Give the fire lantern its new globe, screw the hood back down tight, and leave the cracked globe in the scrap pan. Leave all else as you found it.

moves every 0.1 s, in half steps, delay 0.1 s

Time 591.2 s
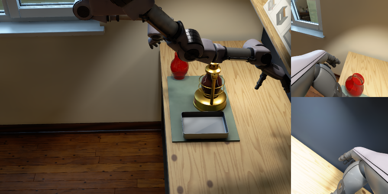C539 R627753581500600499600500502096t515488623i526605624m505606625r484606622l460602603e533678544 L519744659555579528559487420096t515512623i526395624m505394625r484394622l460398603e429682634

hold
B497497499
B491491497
B482482493
B473473490
B464465487
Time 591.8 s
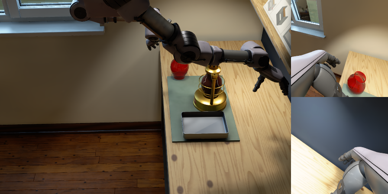C539 R623753574500600499600500501096t515488623i526605624m505606625r484606622l460602603e530678540 L516744653555579527558487419096t515512623i526395624m505394625r484394622l460398603e426682631

B459459485
B454454482
B452453482
B453454482
B455456483
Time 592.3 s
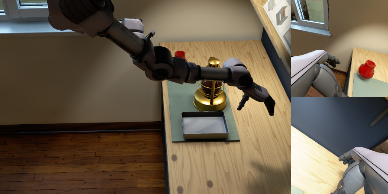C539 R600753543500600499600500495096t515488623i526605624m505606625r484606622l460602603e507678515 L497744628557579524553487416096t515512623i526395624m505394625r484394622l460398603e408682612

B460460485
B466466488
B474474490
B482483493
B492492497
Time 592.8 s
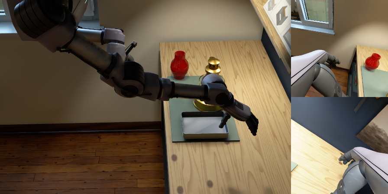C539 R580753518500600499600500490096t515488623i526605624m505606625r484606622l460602603e484678494 L481744608558579521549487414096t515512623i526395624m505394625r484394622l460398603e391682595

hold
hold
hold
hold
hold
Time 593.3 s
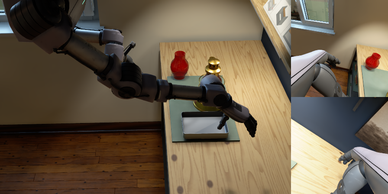C539 R579753518500600499600500490096t515488623i526605624m505606625r484606622l460602603e481678492 L481744608558579521549487414096t515512623i526395624m505394625r484394622l460398603e389682594

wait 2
Lr501516501l501505502
Lr504544492l506528506
Lr505561465l512556490
Lr503545448l511556461
Ll505529454
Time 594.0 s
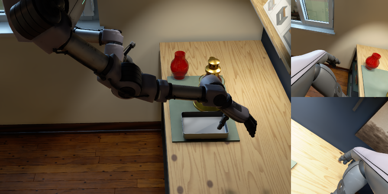C539 R579753517500600499600500490096t515488623i526605624m505606625r484606622l460602603e481678492 L481744608558579521549487414096t515512623i526395624m505394625r489453598l470447601e389682594

Lr500501481l500505472
Lr500499493l500500492
Lt500499500i500501500m500501500l500500496
R501496482499502496500 L500500500500498500500t500496501i500504501m500504500
R501488462498506491500 Lt500493501i499507501m500508500
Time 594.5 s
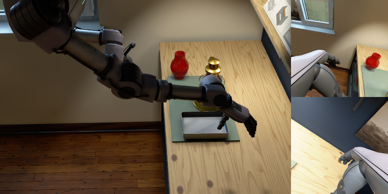C539 R579753517500600499600500490096t515488623i526605624m505606625r484606622l460602603e481678492 L481744608558579521549487414096t515511623i526396625m505394625r489460567l473463561e389682594

R499480436496512485500 Lt500491501i499509501m500510500
R498472420494514479500 L500500500500502500500t500490500i499510500m500510500
R492466409493514478500 L500500500t500490500i499510500m500510500
R484460405492514476500 Lt500489500i499510500m500511500
R476450408489514476500 Lt500489500i499510500m500511500
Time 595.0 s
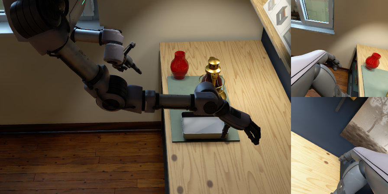C539 R579746498515599495597484480096t515488623i526605624m505606625r484606622l460602603e470687488 L481744608558579521549487414071t515496624i524411626m505410625r489460566l473462560e389682594

R470444413489512476500 Lt500489500i499510500m500511500
R464440422490510477500 Lt500489500i499510500m500510500
R460436425489508478500 Lt500498500i500501500m500502500
R453430433488508477500 Lt501483497i499509498m500509498r500500498l500500498
R449426441488506477500 Lt500501500i500504500m500502500r500500499l500500499
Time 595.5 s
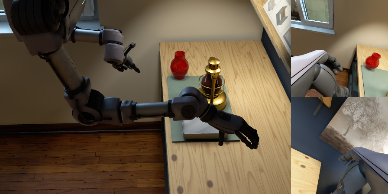C539 R571730477535592484589462474096t515488623i526605624m505606625r484606622l460602603e452695481 L481744607558579521549487414044t515483624i523423626m505423625r489460566l473462560e389682594

R446424451489506478500 Lt499500500i500503500m500503500l500500501
R443422457487504480500 Lt500493499i500503499m500504499l500500501
R442420466487502480500 Lt502473493i499512497m500512496r500500498l500500498
R441418471488502481500 Lt500501501i500498501m500499501r500500501l500501500
R442418479491502482500 Ll500500501
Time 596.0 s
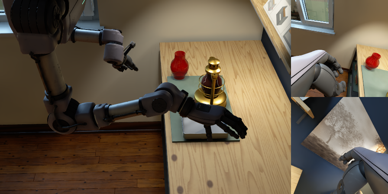C539 R556709465551582473579443476096t515488623i526605624m505606625r484606622l460602603e433699476 L481744608558579521549487414012t516463621i522435624m505435622r489460564l473462558e389682594

R442422486490500483500 Lt499515503i501493501
R448434491491498484500
R460446493493498488500
R478468497
hold
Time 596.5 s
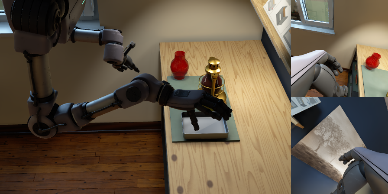C539 R544691462561572468570432481096t515488623i526605624m505606625r484606622l460602603e419699471 L481744607558579521549487414035t515478624i523428625m505428625r489460566l473462560e389682594

hold
hold
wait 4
R502500499
hold
hold
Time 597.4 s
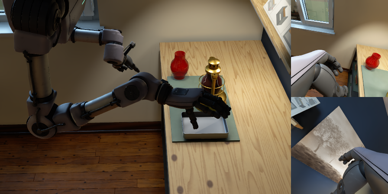C539 R544691462561572468570432481096t515488623i526605624m505606625r484606622l460602603e419698470 L481744608558579521549487414036t515478624i523428625m505428625r489460566l473462560e389682594

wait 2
L508496504503502498500
L523490510507506492500
L544480519511512484500
L565468527518520477500
L581454529524526472500
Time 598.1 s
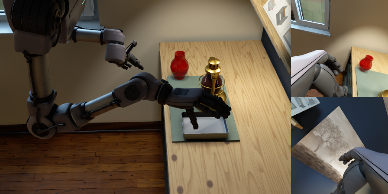C539 R544691462561572468570432481096t515488623i526605624m505606625r484606622l460602603e419698470 L488741610565573521542489410036t515478624i523428625m505428625r489460566l473462560e390683595

L597438527529532466500
L611422522536538461500
L620406513541546457500
L624392500546554458500
L621382482552562459500
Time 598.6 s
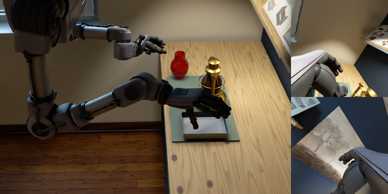C539 R544691462561572468570432481096t515488623i526605624m505606625r484606622l460602603e419698470 L516721615590542512509509401036t515478624i523427625m505428625r489460566l473462560e397685603

L613380461556566461500
L603382438563572463500
L584398425566572471500
L568418417572572479500
L554440418578570487500
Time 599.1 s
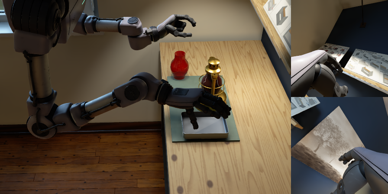C539 R544691462561572468570432481096t515488623i526605624m505606625r484606622l460602603e419698470 L542691600593519469464561429036t515478624i523427625m505428625r489460566l473462560e409687616

L542466422584566495500e559492553
L530494443587558503500e556490548
L524514465590550510500e557484550
L522528496589538516500
L522534526589526519500
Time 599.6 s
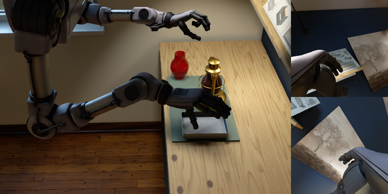C539 R544691462561572468570432481096t515488623i526605624m505606625r484606622l460602603e419699470 L550689584569554452445582513036t515478624i523427625m505428625r489460566l473462560e424685629

L522534556587516520500
L520526577583506521500
L520514594579496519500
L518500601570488517500
L514488602564484515500
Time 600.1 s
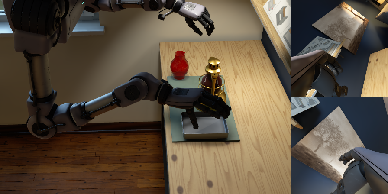C539 R544691462561572468570432481096t515488623i526605624m505606625r484606622l460602603e419698470 L555697604554584500436541565036t515478624i523427625m505428625r489460566l473462560e437677641

L511478599557482513500
L506474585546482508500
L504472572536482505500
L500476557528484504500
L500482540521488504500
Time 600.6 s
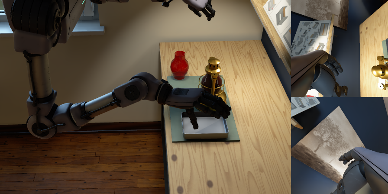C539 R544691462561572468570432481096t515488623i526605624m505606625r484606622l460602603e419698470 L557691629543580543424506565036t515478624i523427625m505428625r489460566l473462560e443671648

L500488523512494503500
hold
L498500501502498499500
hold
R500500500
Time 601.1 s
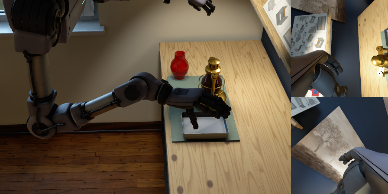C539 R544691462561572468570432481096t515488623i526605624m505606625r484606622l460602603e419698470 L557688633539576551421500561036t515478624i523427625m505428625r489460566l473462560e445670649

hold
R500506500e499506506 L500506500e500504503
R500518500e498518504 L500518500e501514504
R500532500e500532503 L500530500e502528503
R500540500499500498500e500540503 L500540500e501540502
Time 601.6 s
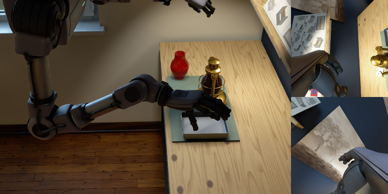C539 R544694462561572468570432481096t515488623i526605624m505606625r484606622l460602603e419700471 L557691633540577551421500561036t515478624i523427625m505428625r489460566l473462560e445672648

R500550500e497544502 L500550500e499550496
R500556500500500500500e495544504 L500558500e498554491
R500550500e498542501 L500552500e498548494
R500544500e498542501 L502544499e499544498
R500540500e500542500 L500538500e502540503
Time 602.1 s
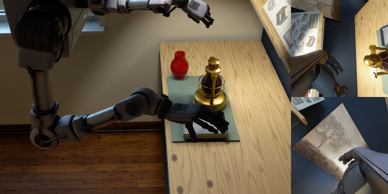C539 R544706462562572468570431481096t515488623i526605624m505606625r484606622l460602603e418711471 L557704633539576551421500561036t515478624i523427625m505428625r489460566l473462560e445684647

R500542500e500544500 L500542500e501542502
R500542500e500542500 L500542500e501542502
R500544500e500544500 L500544500e500544500
R500544500e500544500 L500544500e500544500
R500542500e500544500 L500542500e500542500
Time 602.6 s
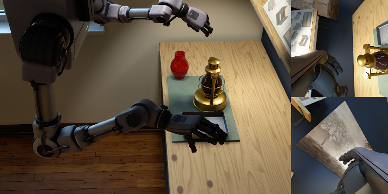C539 R544718462562572468570431481096t515488623i526605624m505606625r484606622l460602603e418722471 L557715633539576551421500561036t515478624i523427625m505428625r489460566l473462560e445695647

R500540500e500544500 L500542500e501542502
R500544500e500544500 L500544500e500544500
R500542500e500542500 L500542500e501542502
R500542500e500542500 L502542499e501542502
R500538500e502544499 L500538500e502538503
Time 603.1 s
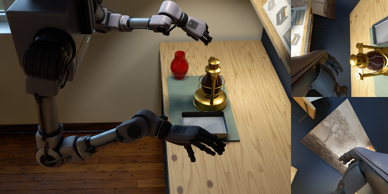C539 R544729462562572468570431481096t515488623i526605624m505606625r484606622l460602603e418733471 L557726633539576551421500561036t515478624i523427625m505428625r489460566l473462560e445707647

R500532500e504544499 L500532500e504534509
R500518500e504532499 L500520500e504520509
hold
hold
hold
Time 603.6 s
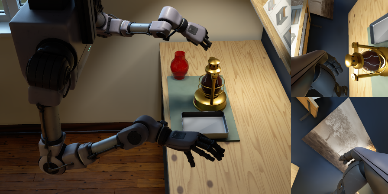C539 R544734462562572468570431481096t515488623i526605624m505606625r484606622l460602603e419742471 L557731633540576551421500561036t515478624i523427625m505428625r489460566l473462560e445714649

R500504500
hold
L504502502495502504500
L520506510487504512500
L536510518477504522500
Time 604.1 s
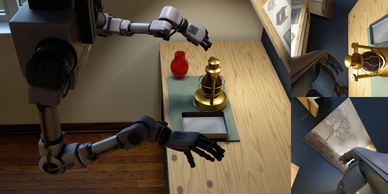C539 R544734462561572468570431481096t515488623i526605624m505606625r484606622l460602603e419742471 L557732633538578549421500562036t515478624i523427625m505428625r489460566l473462560e445713649

L543512521471506524500
L539516519469506525500
L534520519471506524500
L532522516471506524500
L531526515469506525500
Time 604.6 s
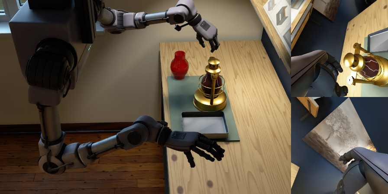C539 R544734462562572468570431481096t515488623i526605624m505606625r484606622l460602603e419742471 L566737638521594526425499566036t515478624i523427625m505428625r489460566l473462560e459709649

L528528514470506527500
L524532512472506526500
L520530510474506522500
L511518504487504512500
hold
